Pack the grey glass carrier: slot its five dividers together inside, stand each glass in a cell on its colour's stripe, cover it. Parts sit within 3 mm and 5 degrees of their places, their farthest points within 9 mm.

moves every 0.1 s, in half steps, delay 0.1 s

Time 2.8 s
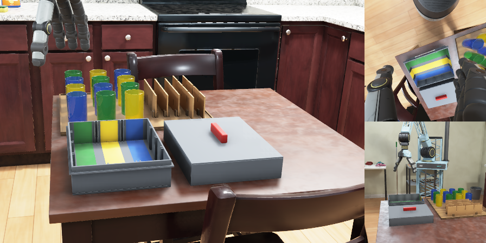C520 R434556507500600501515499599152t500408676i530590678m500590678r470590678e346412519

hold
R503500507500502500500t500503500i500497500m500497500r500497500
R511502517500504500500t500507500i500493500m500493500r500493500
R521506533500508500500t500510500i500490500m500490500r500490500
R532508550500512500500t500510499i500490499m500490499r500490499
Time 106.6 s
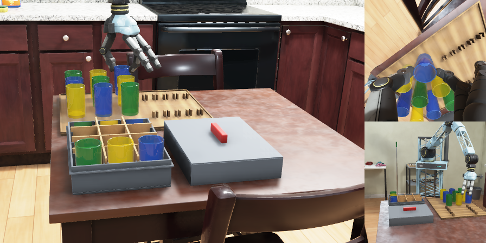C520 R452596646504600498592496461049t500462676i530617663m500534678r470617663e377445612

R501400496i500492505r500492505
R502406487499498502500i500492505m500478494r500492505
R507426461499496502500t500513497i500492505r500492505
R515444431500494500500i500492505r500492505
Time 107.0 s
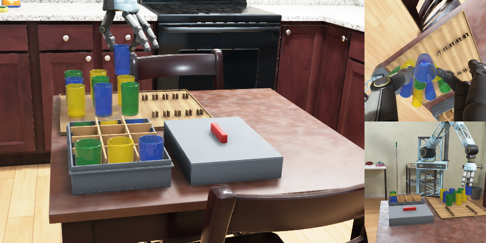C520 R452577644504600498592496462048t500463676i530607670m500535678r470607669e370435607

R520466405500494500500i500492505r500492505e497472450
R523482393500494500500i500493504r500492504e507480450
R525494390499494502500e513488448
R526498385499494502500e516490446
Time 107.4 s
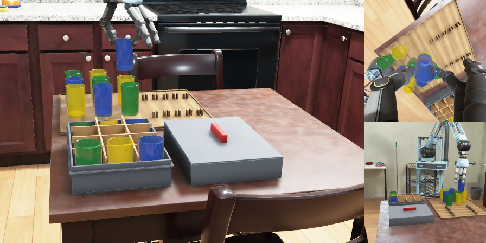C520 R457571626504600499594496466048t500463676i530598675m500535678r470597675e369429597

R524498384500494500500
R523498386500494500500
R524500388500494500500
R525500387500494500500
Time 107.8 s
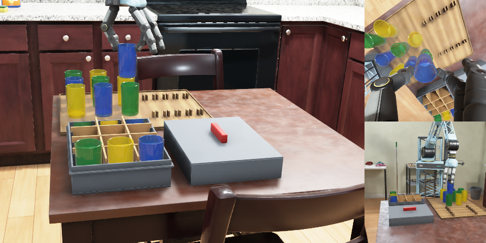C520 R462571602504600499595496470048t500463676i530597676m500535678r470596676e372427585

R525500387498494499500
R523500386498494499500
R524500388499494502500
R525500387499494502500
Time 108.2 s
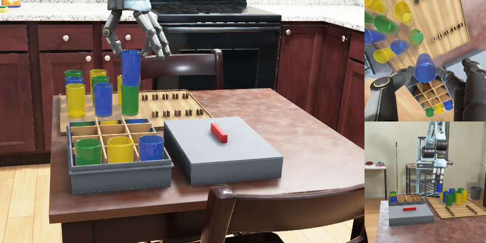C520 R467571580504600499597496474048t500463676i530597676m500535678r470596676e375426574

R526498385498494499500
R525498387498494499500
R522498387500494500500
R523500386500494500500
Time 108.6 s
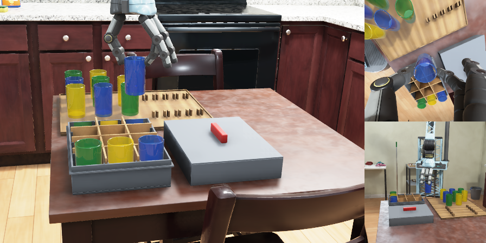C520 R472571557503600499598496479048t500463676i530597676m500535678r470596676e379428563

R525498387498494499500
R525498387498494499500
R525500387500494500500
R525502387500494500500
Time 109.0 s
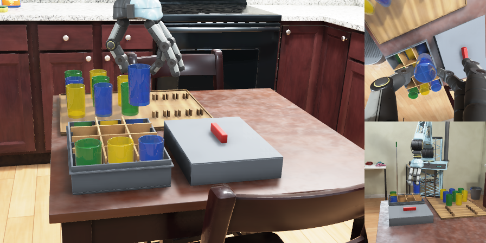C520 R477571534503600499599496483048t500463676i530597676m500535678r470596676e383431551

R523506393
R521510403
R514516428499498497500
R508520455
